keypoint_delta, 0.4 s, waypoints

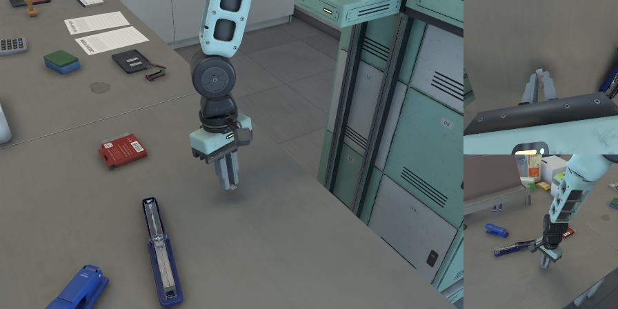R -6 559 619, 12 98 -13, -74 0 -68, 12. Camera 599, 0 62 78, 100 0 0

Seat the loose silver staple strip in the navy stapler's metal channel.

R465453435498498483499498495
